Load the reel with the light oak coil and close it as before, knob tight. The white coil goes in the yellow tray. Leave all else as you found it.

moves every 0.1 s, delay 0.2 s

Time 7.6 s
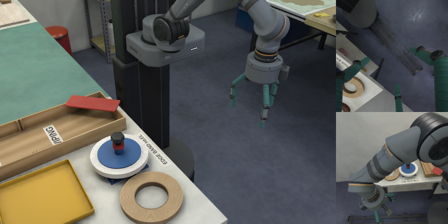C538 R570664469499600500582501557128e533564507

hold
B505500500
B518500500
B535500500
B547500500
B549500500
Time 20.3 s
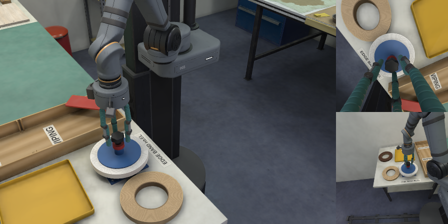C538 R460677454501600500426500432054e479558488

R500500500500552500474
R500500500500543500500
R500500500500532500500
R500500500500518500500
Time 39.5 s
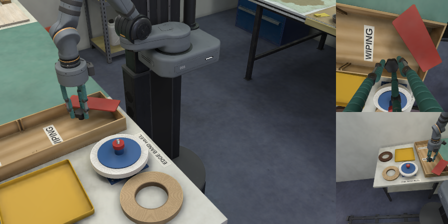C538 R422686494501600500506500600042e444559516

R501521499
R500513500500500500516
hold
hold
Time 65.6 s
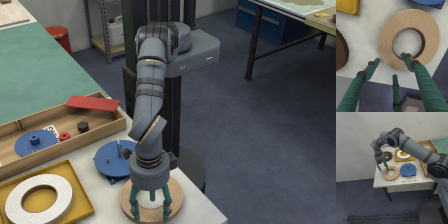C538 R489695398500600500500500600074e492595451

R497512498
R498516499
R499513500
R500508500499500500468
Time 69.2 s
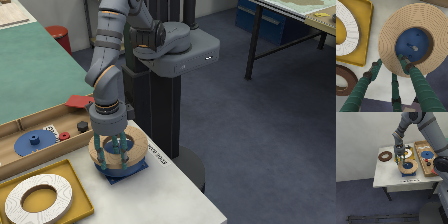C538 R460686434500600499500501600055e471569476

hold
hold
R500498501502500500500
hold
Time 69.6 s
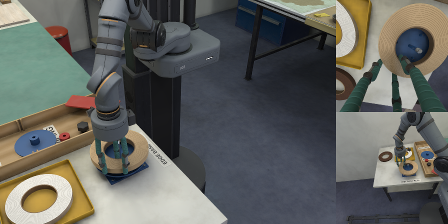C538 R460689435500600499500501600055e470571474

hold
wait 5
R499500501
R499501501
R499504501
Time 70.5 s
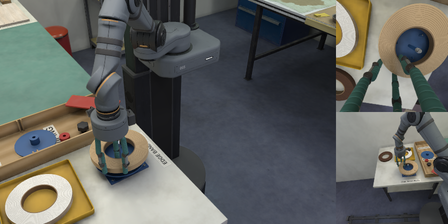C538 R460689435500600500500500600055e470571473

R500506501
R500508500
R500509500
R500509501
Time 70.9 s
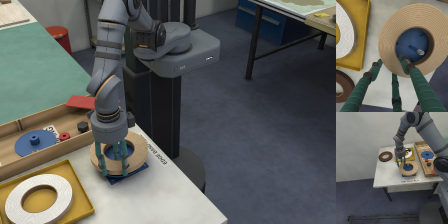C538 R460691435500600500500500600055e470572472

R500507501
hold
hold
R500502500500500500516
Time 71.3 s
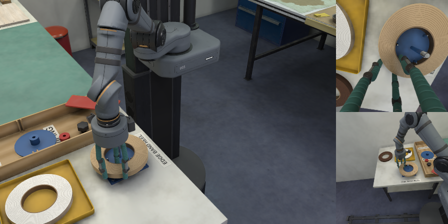C538 R460695435500600500500500600055e469575470

hold
hold
hold
hold
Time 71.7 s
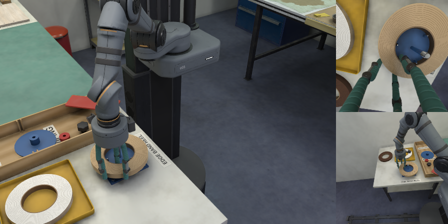C538 R460695435500600500500500600063e469575470

hold
R500499500
R500494500
R500487500
R501476500
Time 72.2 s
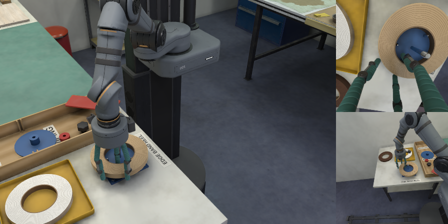C538 R460695435500600500500500600072e469575470

R500465500
R498460502
R493461504500500500483
R480471511
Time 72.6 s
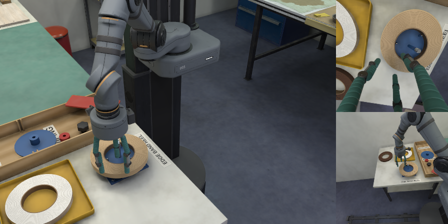C538 R460685435500600500500500600072e471570475

R466482518
R456491523
R454497525
R454500525
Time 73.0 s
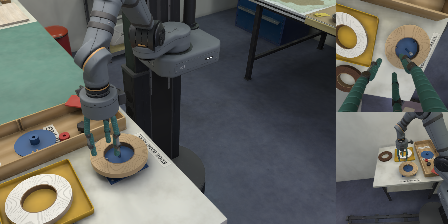C538 R452673439500600499500501600058e468563484

R454500525
R453500525
R454500525
R453500526
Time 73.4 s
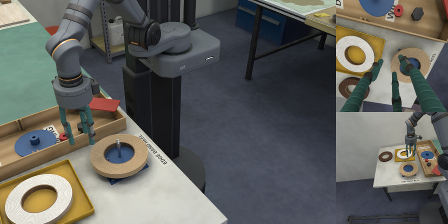C538 R432672450501600500500500600055e456563491

R454500525
R454500525
R455501525
R454502525
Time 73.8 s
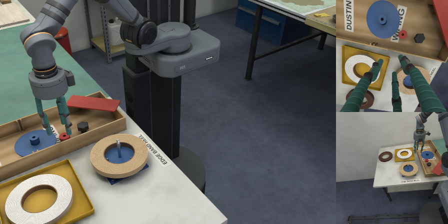C538 R412672461501600500500500600055e445565498

R454505524500500501500
R458516522
R465527519
R477535512
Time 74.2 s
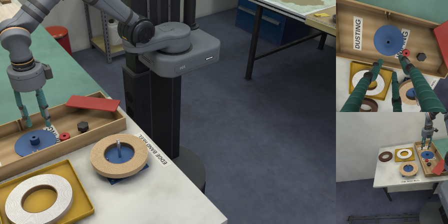C538 R393673471501600500500500600055e433570503

R487537506
R495530502
R499519500
R500508500
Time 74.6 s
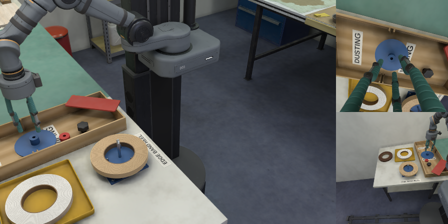C538 R382686477501600500500500600055e422580504

R501502500
hold
R500500499
hold
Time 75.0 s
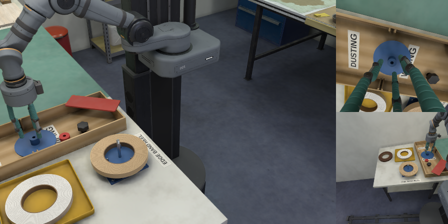C538 R381691478500600500500500600055e421582503

hold
R500504500
R500508500
R501513499
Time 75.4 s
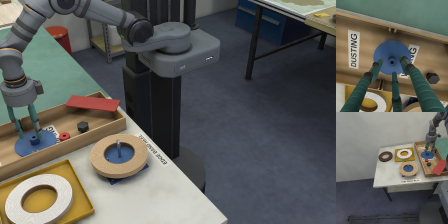C538 R381691477500600500500500600055e421582503

R500516499
R500514500
R500509500500500500461
R500505500
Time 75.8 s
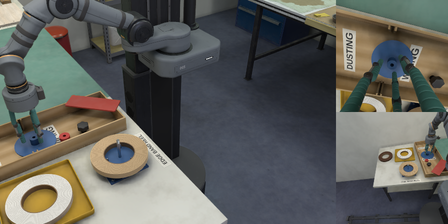C538 R382696477500600500500500600055e420585502

R500503500
hold
hold
hold
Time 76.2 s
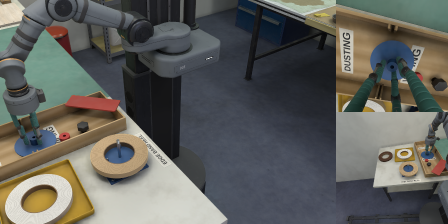C538 R382699477501600500500500600034e419587501

R500494500
R500486500
R500473500
R501461500
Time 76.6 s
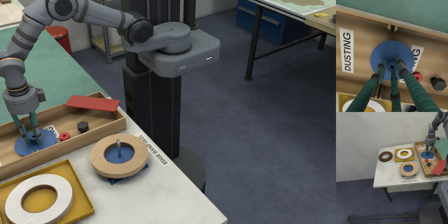C538 R382698477500600500500500600030e419586502

R503452499
R506450498
R518455495
R530464491
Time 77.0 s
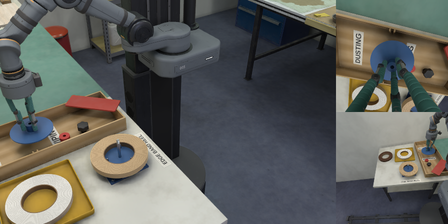C538 R382684477500600500500500600029e424578504

R542477487e529477501
R548488486
R550496487
R550499485
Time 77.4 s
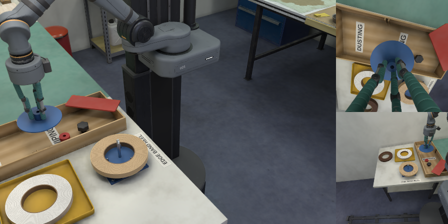C538 R396668473499600500500500600029e435567506

R550500485
R551499486
R550499486
R550499486
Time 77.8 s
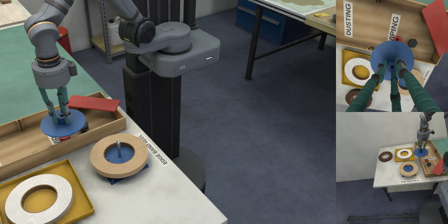C538 R417668467500600500500500600029e448561504

R550499485
R550499486
R549501486
R545503487
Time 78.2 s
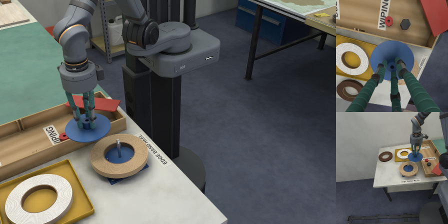C538 R439667460499600500500500600029e460557501

R536504489
R528507492
R517509496
R510510498
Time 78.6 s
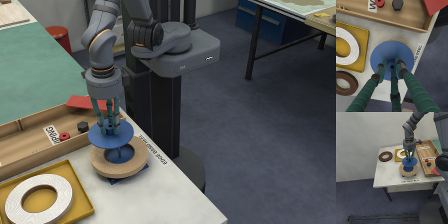C538 R456669455499600500500500600029e471556497

hold
R501501500
hold
hold
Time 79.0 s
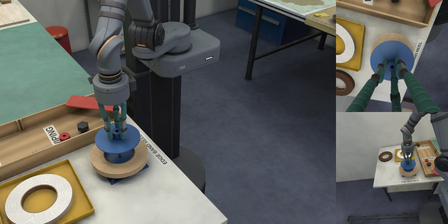C538 R460672454500600500500500600029e473557494

R500504500
R500507500
R499510500
R499510500
R500509500
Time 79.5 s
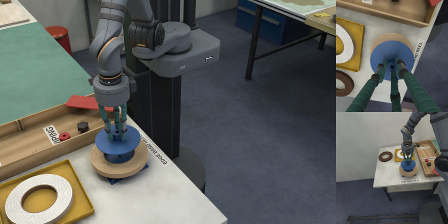C538 R460674454500600500500500600029e472557493

R500507500
R500504500
R500501500
hold
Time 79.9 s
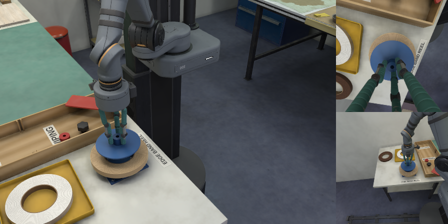C538 R460678454500600500500500600029e471559490

hold
R500505500
R500511500
R500517500
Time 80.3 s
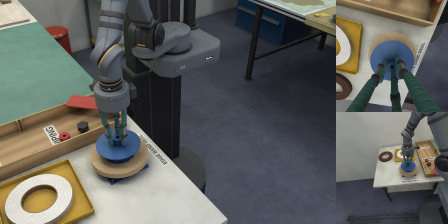C538 R460679454500600500500500600029e471559490

R500519500
R500516500
R500511500500500500525
hold
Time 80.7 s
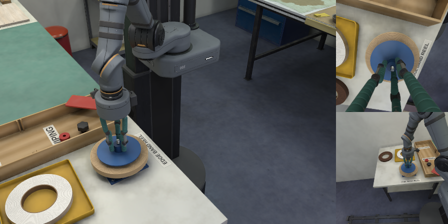C538 R460686454500600500500500600029e470562485

hold
hold
hold
hold
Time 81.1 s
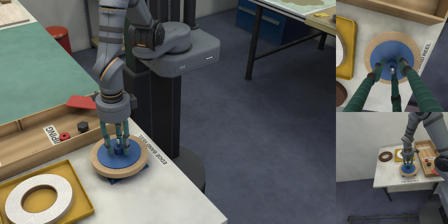C538 R460689454500600500500500600048e469564483

hold
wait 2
R500494500
R500486500
R500474501
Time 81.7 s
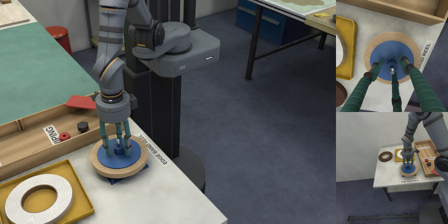C538 R460689454500600500500500600055e469564483

R497466502
R485468508
R471477515
R460487521
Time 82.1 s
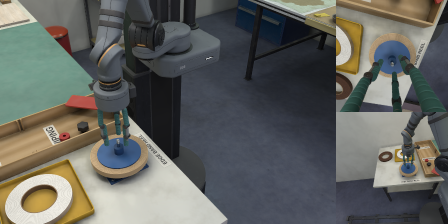C538 R459677455500600500500500600055e471559490

R455494524
R453498526
R453500526
R453500525
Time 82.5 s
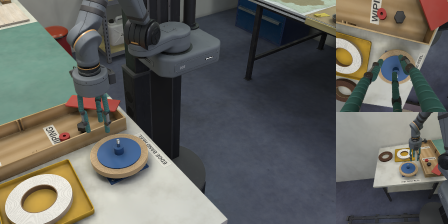C538 R442672464500600500500500600055e464557500

R454501525
R454504525
R456510524
R462523520
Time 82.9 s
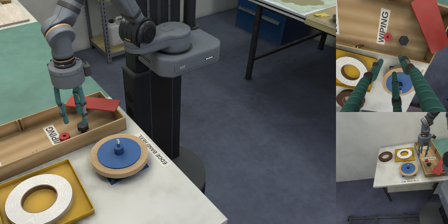C538 R422672475501600500500500600055e452558507

R470535516
R482542509
R492541504
R499531500
